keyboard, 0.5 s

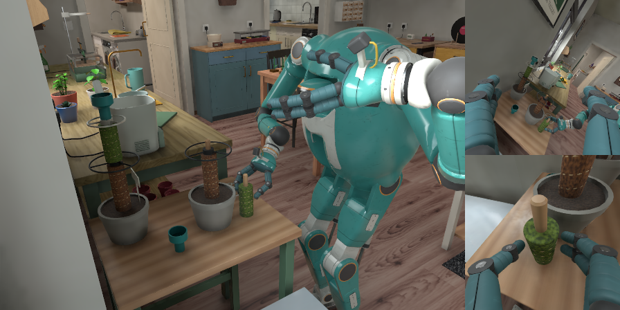R 28 584 1006, -51 58 -64, -78 0 63, 56, tips 0 -36 145, 12 37 146, -12 36 146. L 106 132 597, -79 7 61, 53 -44 73, 126, tips 0 75 145, 12 -74 147, -12 -74 147. Base. Camera 665, -2 41 91, 100 4 0

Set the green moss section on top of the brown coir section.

R> a5 f5 s6 x21 thumb 0 16 -2 index 0 -13 -1 middle 0 -12 -1
